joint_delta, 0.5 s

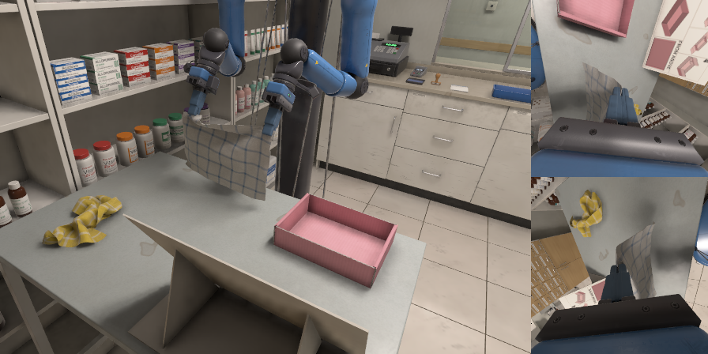R joints -24 -17 137 -13 -90 -69, 403 -124 1081, 53 0 -85, -85 1 -53, 2. L joints -20 -18 138 -10 -89 -72, 404 139 1081, 54 -1 -84, 84 1 54, 2. Torso joints 836. Base. Camera 1174 551 1439, -76 -41 -50, -50 87 4

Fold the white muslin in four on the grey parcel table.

R499499498500502501498 L499504499499490496498 B500500500
